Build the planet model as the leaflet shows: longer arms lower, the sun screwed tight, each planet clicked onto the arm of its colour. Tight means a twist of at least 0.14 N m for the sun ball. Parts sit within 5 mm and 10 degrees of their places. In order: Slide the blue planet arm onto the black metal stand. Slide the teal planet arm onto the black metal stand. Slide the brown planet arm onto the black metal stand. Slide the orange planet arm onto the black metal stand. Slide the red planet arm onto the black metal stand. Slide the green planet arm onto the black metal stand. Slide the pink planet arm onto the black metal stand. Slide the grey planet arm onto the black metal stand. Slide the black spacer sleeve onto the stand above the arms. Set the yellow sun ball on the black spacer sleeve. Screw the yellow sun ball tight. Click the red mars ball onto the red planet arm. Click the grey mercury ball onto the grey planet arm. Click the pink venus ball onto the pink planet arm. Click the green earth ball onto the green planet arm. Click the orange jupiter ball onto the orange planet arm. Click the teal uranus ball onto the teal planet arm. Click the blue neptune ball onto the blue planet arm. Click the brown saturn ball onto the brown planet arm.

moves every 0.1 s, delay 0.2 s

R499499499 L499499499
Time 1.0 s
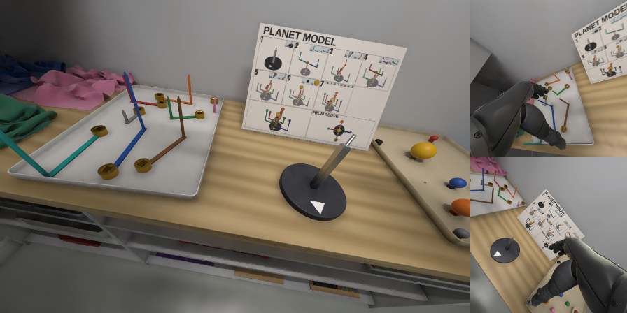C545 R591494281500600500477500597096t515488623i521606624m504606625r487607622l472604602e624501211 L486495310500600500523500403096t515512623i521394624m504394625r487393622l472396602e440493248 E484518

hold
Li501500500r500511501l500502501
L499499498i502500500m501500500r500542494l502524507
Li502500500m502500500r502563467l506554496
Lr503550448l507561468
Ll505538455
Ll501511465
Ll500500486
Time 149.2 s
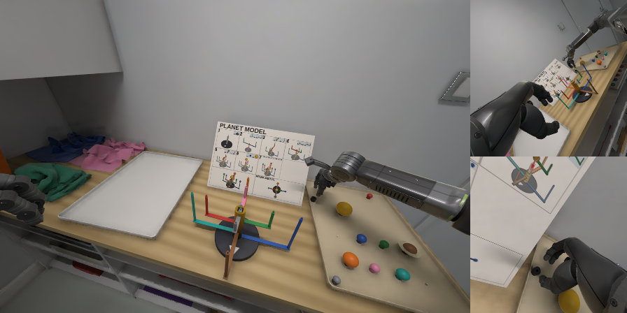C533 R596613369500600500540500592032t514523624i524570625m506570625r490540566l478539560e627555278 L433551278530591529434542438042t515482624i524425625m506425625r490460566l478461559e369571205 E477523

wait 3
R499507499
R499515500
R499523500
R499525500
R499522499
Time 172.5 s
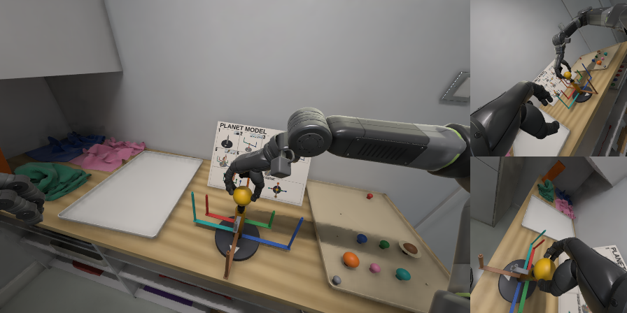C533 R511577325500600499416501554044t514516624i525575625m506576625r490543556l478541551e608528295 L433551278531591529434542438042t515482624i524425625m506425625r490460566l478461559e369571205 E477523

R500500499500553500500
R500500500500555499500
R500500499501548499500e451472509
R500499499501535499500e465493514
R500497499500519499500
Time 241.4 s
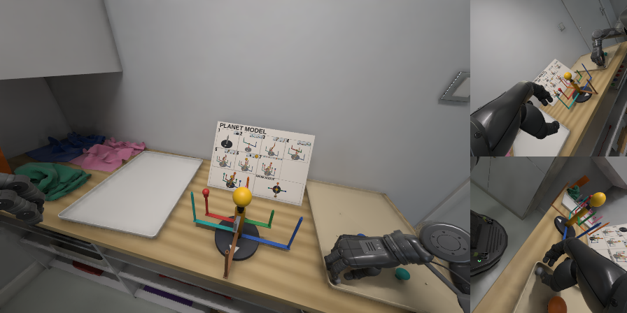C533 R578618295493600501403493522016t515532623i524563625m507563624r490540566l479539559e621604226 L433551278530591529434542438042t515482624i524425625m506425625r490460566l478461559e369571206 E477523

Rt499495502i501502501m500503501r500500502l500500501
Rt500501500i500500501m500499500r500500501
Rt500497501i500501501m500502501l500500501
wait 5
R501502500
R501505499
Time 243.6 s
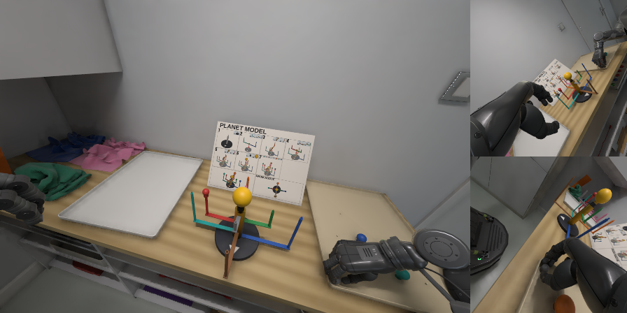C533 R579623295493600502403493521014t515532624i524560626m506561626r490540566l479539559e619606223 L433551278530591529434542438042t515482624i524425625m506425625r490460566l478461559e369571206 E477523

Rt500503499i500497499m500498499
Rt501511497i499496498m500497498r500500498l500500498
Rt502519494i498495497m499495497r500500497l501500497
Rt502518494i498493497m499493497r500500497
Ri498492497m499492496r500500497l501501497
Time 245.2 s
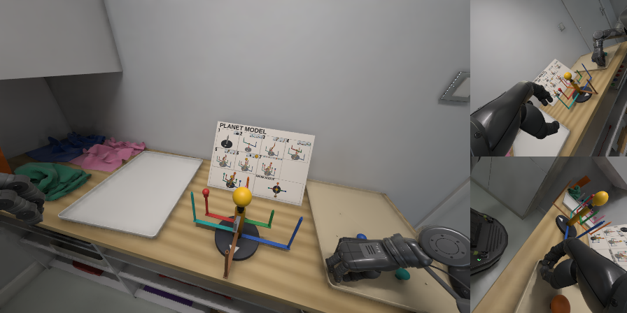C533 R579618295493600502403493521006t515535624i523556625m505558625r490541557l478541552e620605225 L433551278530591529434542438042t515482624i524425625m506425625r490460566l478461559e369571206 E477523

R472454507500492500500
R462460509500490500500
R454469510500488501500e515461550
R451475511500486501500
R448477511500485501500
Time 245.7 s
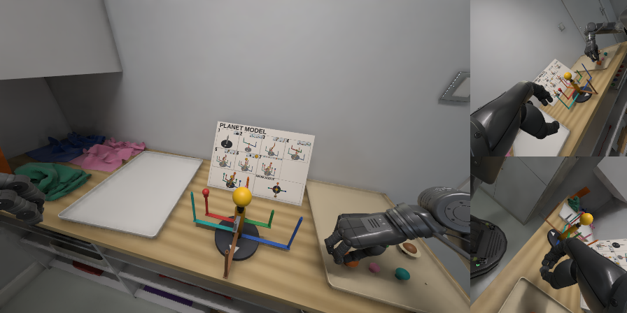C533 R569597297494600501401493512006t515535624i523556625m505558625r490542556l478542551e628594243 L433551278530591529434542438042t515482624i524425625m506425625r490460566l478461559e369571206 E477523

R448477511500486501500
R448478511500486501500
R448478511500486501500
R448477512500486501500
R448477512501486501500
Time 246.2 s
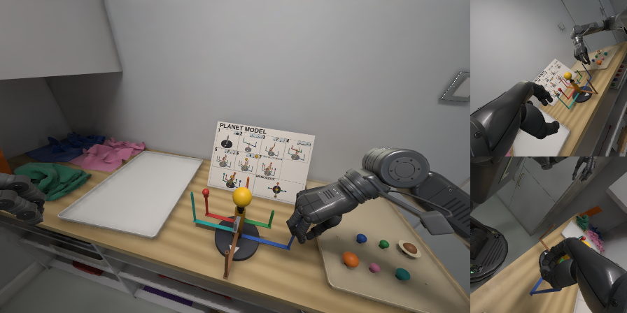C533 R544585302494600499401493488006t515535624i523556625m505558625r490543556l478542551e630568270 L433551278530591529434542438042t515482624i524425625m506425625r490460566l478461559e369571206 E477523

R448477512501486501500e461443542
R449479511500486501500t500515495
R453486510500487501500
R460495508500489501500
R476506505500493501500
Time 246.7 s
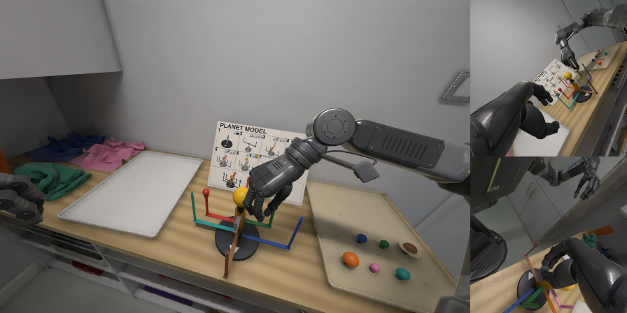C533 R519574308494600497407494464006t515536624i523556625m505558625r490543556l478542551e614536293 L434551278530591529434542438042t515482624i524425625m506425625r490460566l478461559e369571206 E477523

R490511502
R500509500
R502503499501500501500
hold
hold
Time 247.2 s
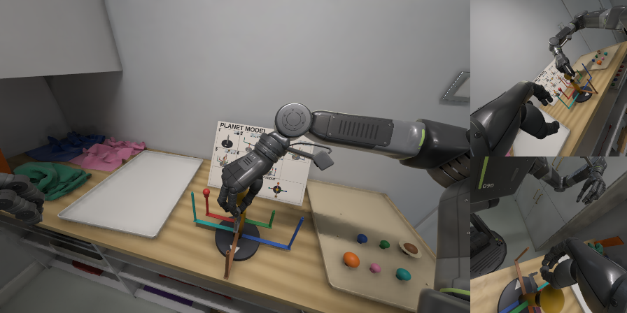C533 R508576310494600496411493454006t515535624i523556625m505558625r490543556l478542551e603530300 L434551278531591529434542438042t515482624i524425625m506425625r490460566l478461559e369571205 E477523

hold
hold
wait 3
R501499498
hold
hold
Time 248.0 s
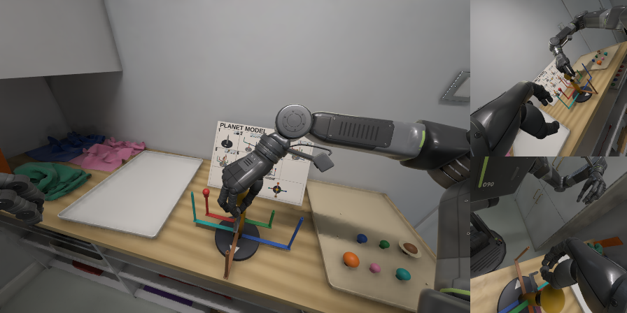C533 R508576311494600497412493454006t515535624i523556625m505558625r490543556l478542551e603530301 L434551278531591529434542438042t515482624i524425625m506425625r490460566l478461559e369571205 E477523

R501499499
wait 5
R501504499
R501509499499501500500
R501511499
R501510499
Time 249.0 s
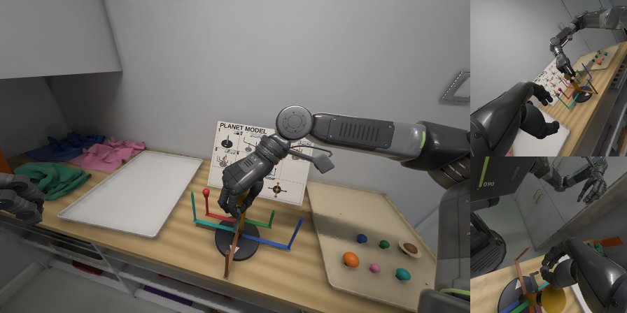C533 R508577310494600497412493454006t515535624i523556625m505558625r490543556l478542551e603531300 L434551278531591529434542438042t515482624i524425625m506425625r490460566l478461559e369571205 E477523

R500507499
R500505499
R500503499
R501501499
hold
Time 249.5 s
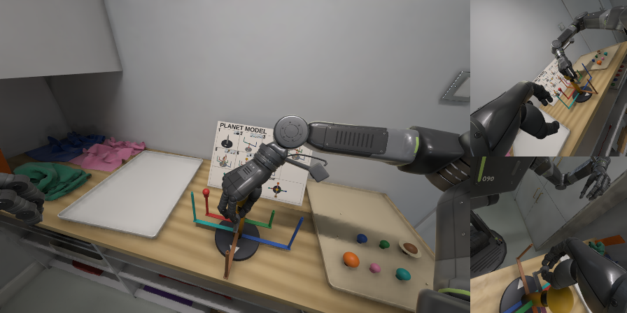C533 R508582310494600496411493455006t515535624i523556625m505558625r490543556l478542551e604532301 L434551278531591529434542438042t515482624i524425625m506425625r490460566l478461559e369571205 E477523

hold
R501501498502500500500
R501504497503500499500
R501506497503500499500
R501507497502500499500
R501509498502500499500
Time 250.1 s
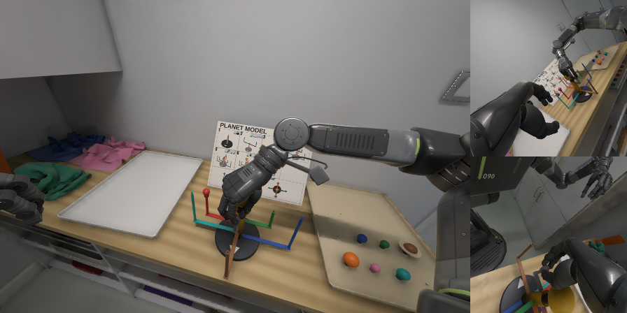C533 R508583310494600498411494455006t515536624i523556625m505558625r490543556l478542551e604532301 L434551278531591529434542438042t515482624i524425625m506425625r490460566l478461559e369571205 E477523

R501510498502499499500
R501509499
Rt502515494i499492497
hold
hold
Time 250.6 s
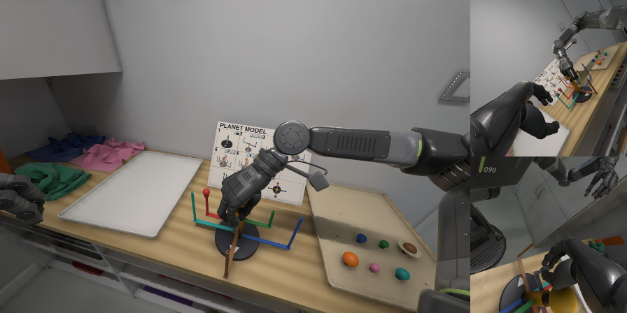C533 R508584310495600502411496454006t514535624i523555625m505558624r490543556l478542551e604532301 L434551278531591529434542438042t515482624i524425625m506425625r490460566l478461559e369571206 E477523

hold
R501506499t501508498i499497499m500496499
R501504499t500500501i500501500m500500501
R501502499t500499500m500501500
R501499499t500499500i500502500m500502500
R501491499t500498500i500502500m500503500
R502482499500501500500t500498500i500503500m500503500
R507469498500502500500t501492500i500511500m500508500r500500503l500499501
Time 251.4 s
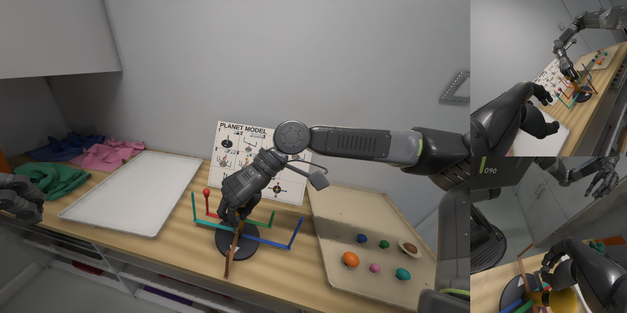C533 R508583310495600502411497454010t514533624i524556624m505559624r490543556l478542551e604531301 L434551278531591529434542438042t515482624i524425625m506425625r490460566l478461559e369571205 E477523

R514463498500505500500t501493501i500511501m501507501r500499504l501498505
R531473497500510500500m501506501r500497504l500499504
R547490496500516499500r500498505l500499503
R557504495499519499500r500499505l500500502
R558509495499520499500
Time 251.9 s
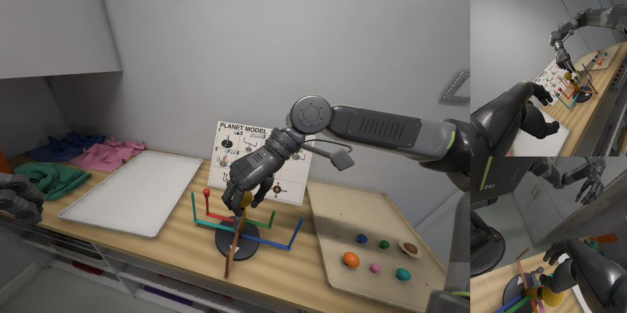C533 R514571309495600502408497460028t515525624i524568625m506568625r490541560l478540555e610530295 L434551278531591529434542438042t515482624i524425625m506425625r490460566l478461559e370571205 E477523

R558512496499520499500l501500502
R558512495499520499500r500500502
R557512495499520499500i500501500l500500502e516568463
R558511495499520498500
R558511496499520498500
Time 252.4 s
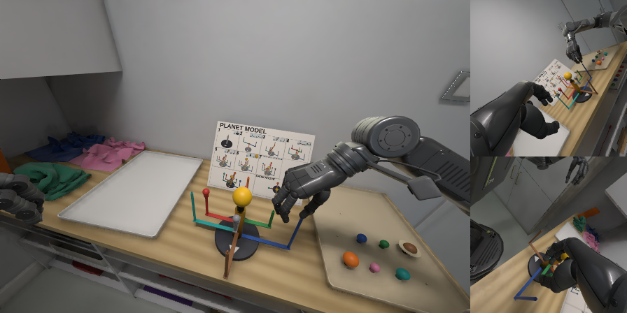C533 R542575307496600502400496493029t515525625i524569625m506569625r490540565l479540558e628559276 L433551278531591529434542438042t515482624i524425625m506425625r490460566l478461559e369571206 E477523

R558511496499519498500l501499501
R559512496499520498500e495543466
R558512495499520498500e497528462
R558511495499520498500e501513455
R559511495499519498500e503502451
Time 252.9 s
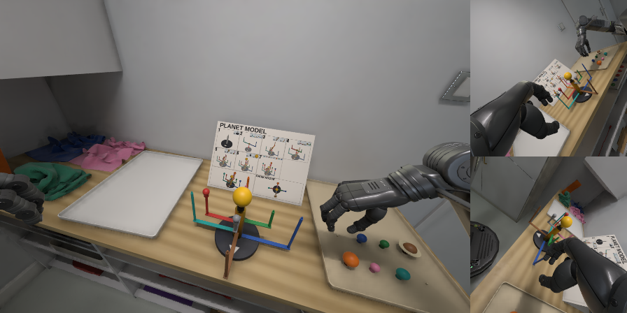C533 R571581305498600502404497527029t515525625i524569625m506569625r490540566l479539560e629588258 L433551278531591529434542438042t515482624i524425625m506425625r490460566l478461559e369571206 E477523

R558511496499519499500e503495450
R556514496499519499500e502489450
R551523497499518498500e497497456
R541533497499514498500e492507466
R525542499500509499500
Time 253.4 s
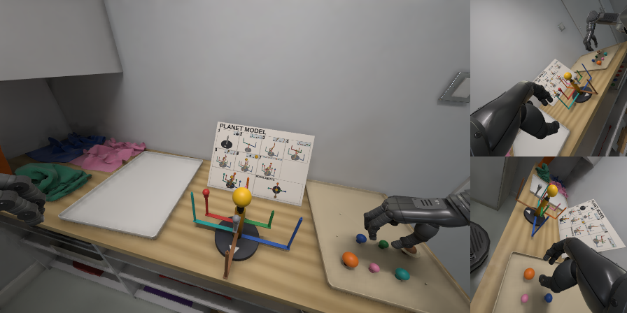C533 R599588302498600500418498558029t515525625i524569625m506569625r490540566l479539560e629591234 L433551278531591529434542438042t515482624i524425625m506425625r490460566l478461559e369571206 E477523

R512544500500504499500
R504535500
R501524500
R499511500
hold
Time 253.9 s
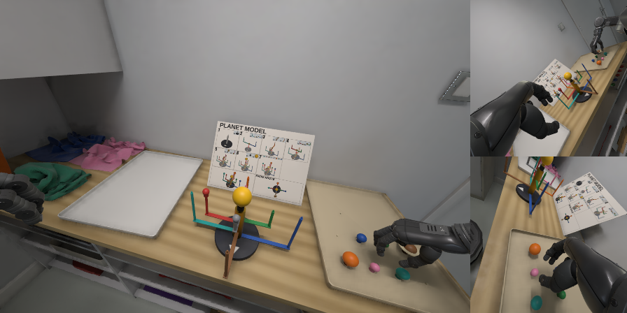C533 R612607301499600500427500569029t515525625i524569625m506569625r490540566l479539560e624596221 L433550278530591529434542438042t515482624i524425625m506425625r490460566l478461559e369571206 E477523

hold
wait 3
R499499501
R498499502
hold
hold
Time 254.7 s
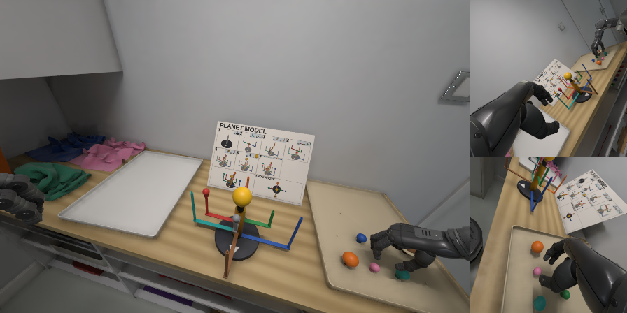C533 R612610301500600500427500569029t515525625i524569625m506569625r490540566l479539560e623598220 L433550278530591529434542438042t515482624i524425625m506425625r490460566l478461559e369571206 E477523

hold
R499507502
R499515503
R499523504
R499526503
R499522502
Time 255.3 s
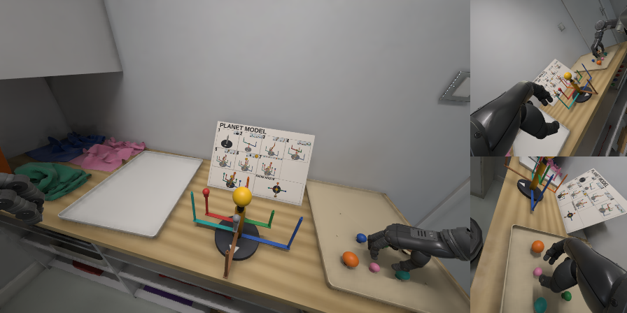C533 R611613302500600500427500569029t515525625i524569625m506569625r490540566l479539560e622598220 L433550278530591529434542438042t515482624i524425625m506425625r490460566l478461559e369571206 E477523

R499516501
R500508500
hold
hold
hold
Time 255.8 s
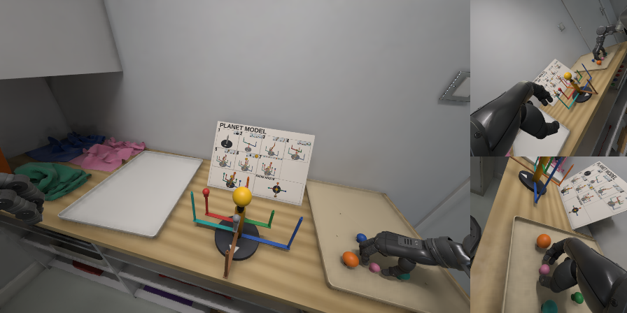C533 R611622303500600500427500569029t515525625i524569625m506569625r490540566l479539560e620602219 L433550278530591529434542438042t515482624i524425625m506425625r490460566l478461559e369571206 E477523

Rt500506500i500495500m500495500
hold
Rt500506500i500494500m500495500
Rt500505500i500494500m500495500
Rt500501500i500494500m500495500
Ri500494500m500495500
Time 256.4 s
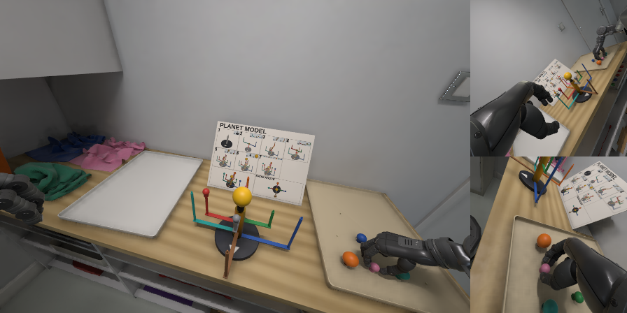C533 R611622303500600500427500569018t515530625i524564626m506564625r490540566l479539560e620602218 L433550278530591529434542438042t515482624i524425625m506425625r490460566l478461559e369571206 E477523

Rt500503499i499498499m500499499
Rt501511497i499498498m500498498r500500499l500500499
Rt501518495i499496498m500495497r500500497l500500497
Rt502520494i498492498m500492497l501500497
Rr500500497
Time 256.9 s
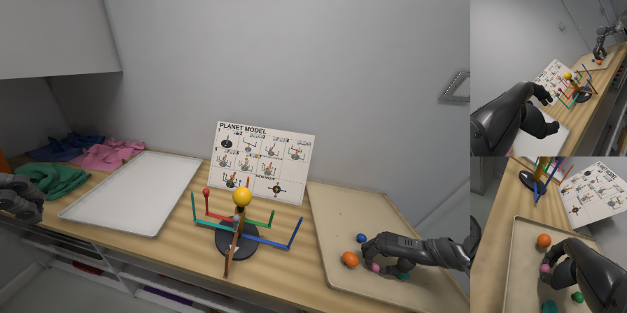C533 R611622303500600500427500569014t515532625i524560625m506561625r490540566l479539559e620602218 L433550278530591529434542438042t515482624i524425625m506425625r490460566l478461559e369571206 E477523

Rt501517494i498491497r500500497l501501497
Rm499491496r500500497
Rr500500497l500500498
Rr500500497l500500498
R499498501t501512496i499494498m500495498l500500498
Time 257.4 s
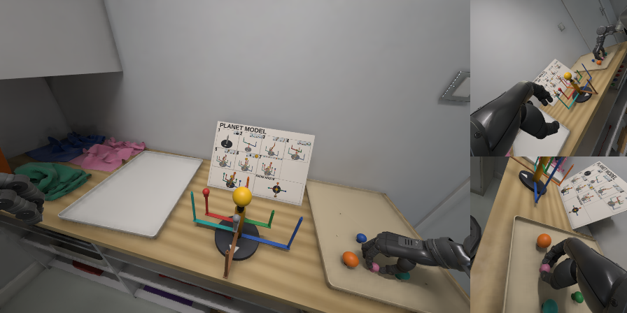C533 R611622303500600500427500569012t515533624i523559625m506561625r490540561l479540555e620602218 L433550278530591529434542438042t515482624i524425625m506425625r490460566l478461559e369571206 E477523

R499494501r500501497l500501498
R499487501
R499475501l500501499
R498465501r499501499l500501499
R491455504
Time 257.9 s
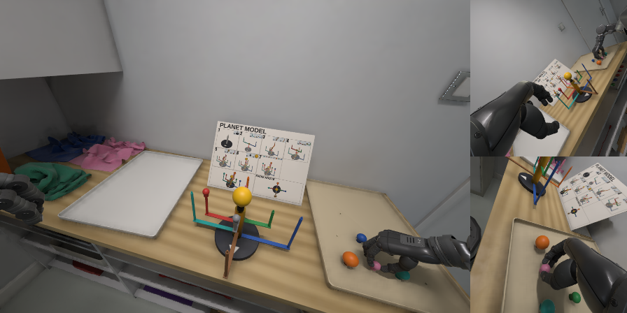C533 R611619303500600500427500569012t515532624i524559625m506561625r490540557l479540552e620601219 L433550278530591529434542438042t515482624i524425625m506425625r490460566l478461559e369571206 E477523

R481452508
R468457514t501514496m500494498r500502499l500501500
R458467518t501515495i499493497m500493497e514480528
R451475521t501516495
R448480521
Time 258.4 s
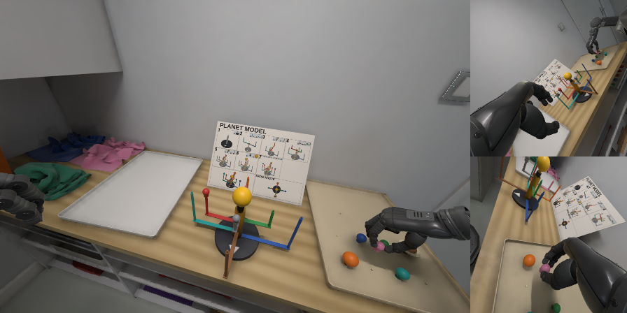C533 R602598307500600500427500569012t515533624i524560625m506561625r490542556l478542551e627594228 L433550278530591529434542438042t515482624i524425625m506425625r490460566l478461559e369571206 E477523

R447482522t501517495i499492498m500492497
R447482522
R448483522
R447483522t501517494i498492497m500491496
R447482522
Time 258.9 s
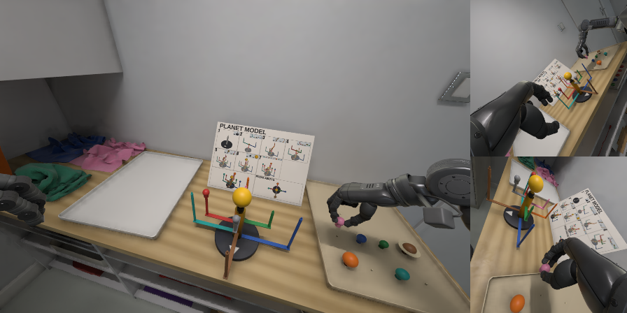C533 R577589318500600499427501569012t515533624i525559625m506561625r490543556l478542551e632582247 L433551278530591529434542438042t515482624i524425625m506425625r490460566l478461559e369571206 E477523

R447482522
R448482522
R448482521
R447482521
R448482522e472461544
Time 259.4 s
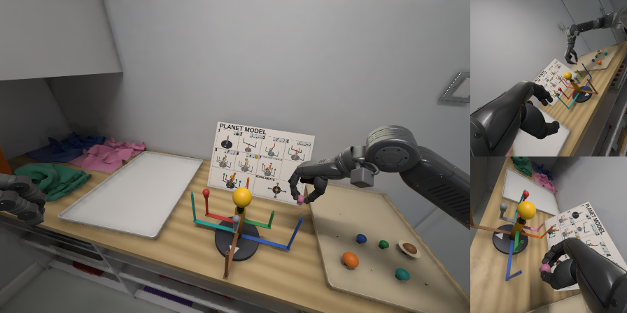C533 R550581329501600499427501569012t515533624i524559625m507561625r490543556l478542551e630563271 L433551278530591529434542438042t515482624i524425625m506425625r490460566l478461559e369571205 E477523

R449482522e468465541
R449483522e464467538
R453490519e465473532
R460498516e470481525
R476507510e482493515
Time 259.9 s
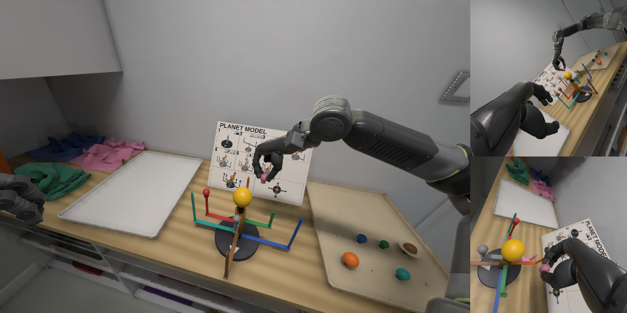C533 R525572340501600499427501569012t515533624i524559625m507561625r490543556l478542551e615542293 L434551278530591529434542438042t515482624i524425625m506425625r490460566l478461559e369571205 E477523

R490512504
R500510500
R501503499501500501500
hold
hold
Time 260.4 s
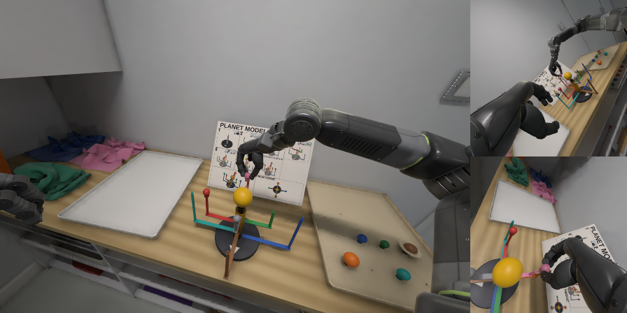C533 R516576343500600499427501569012t515533624i524559625m507561625r490543556l478542551e607538300 L434551278531591529434542438042t515482624i524425625m506425625r490460566l478461559e369571205 E477523

hold
hold
R501499499
hold
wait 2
Rt502517494m499491496
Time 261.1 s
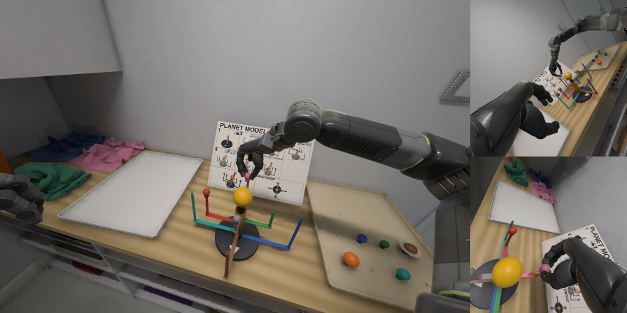C533 R516576343500600500427500569012t515533624i524559625m507561625r490543556l478542551e607538300 L434551278531591529434542438042t515482624i524425625m506425625r490460566l478461559e369571205 E477523

hold
R501499498
hold
hold
R501498499
hold
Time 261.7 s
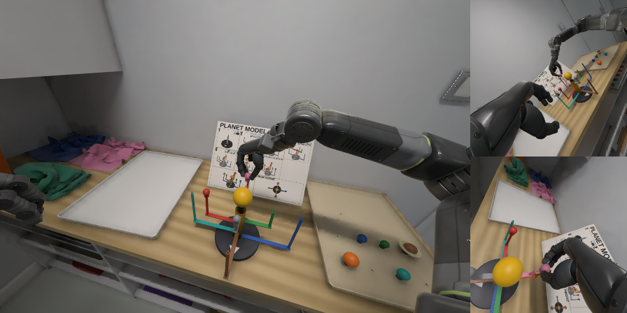C533 R516576343500600500427500569012t515533624i524559625m506561625r490543556l478542551e607539300 L434551278531591529434542438042t515482624i524425625m506425625r490460566l478461559e369571205 E477523

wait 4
R500505499502500501500
R500510498503500502500
R500512498
R500510498501500501500
R500508499
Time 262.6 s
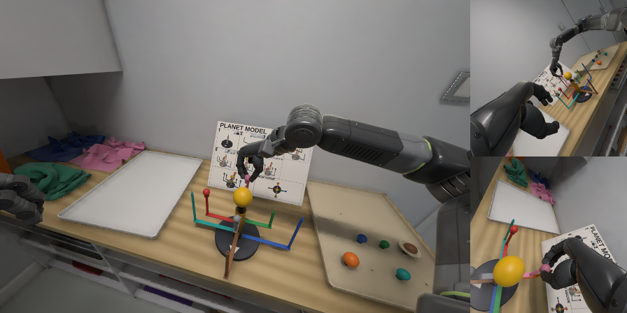C533 R516578343498600502427497569012t515533624i524559625m506561625r490543556l478542551e608539300 L434551278531591529434542438042t515482624i524425625m506425625r490460566l478461559e369571205 E477523

R500506499
hold
R501500499
hold
hold
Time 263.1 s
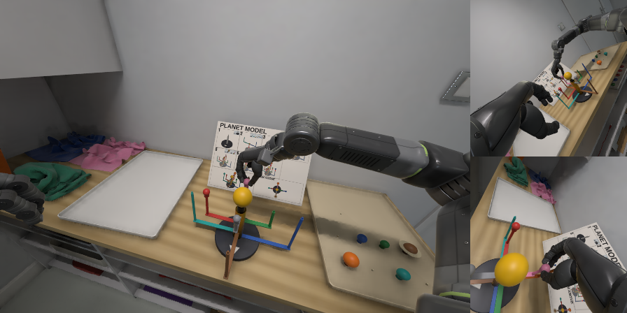C533 R516582343498600503427497569012t515533624i524559625m506561625r490543556l478542551e609541299 L434551278531591529434542438042t515482624i524425625m506425625r490460566l478461559e369571205 E477523

hold
R501501500499500500500
R501504501498500501500
R501507501497500501500
R501509500497501501500e500497499
R501510500497500500500e500496499
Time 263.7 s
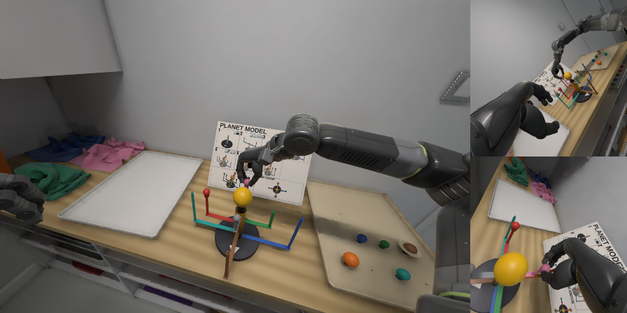C533 R516583343497600501427497569012t515533624i524559625m506561625r490543556l478542551e609541300 L434551278531591529434542438042t515482624i524425625m506425625r490460566l478461559e369571206 E477523

R501511500
R501511499498500499500
hold
R502509499
hold
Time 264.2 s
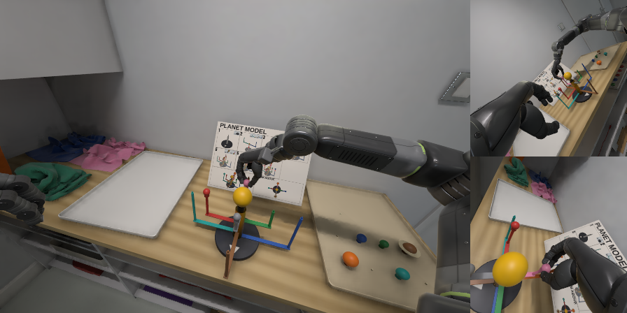C533 R516584344496600499428498569012t515533624i524559625m506560625r490543556l478542551e609540300 L433551278531591529434542438042t515482624i524425625m506425625r490460566l478461559e369571206 E477523

hold
hold
R501507499t501509498i499496499m500496499
R501505499t500501500i500499500m500499500
R501502499t500499500i500501500m500501500
R501499499t500499500i500502500m500502500
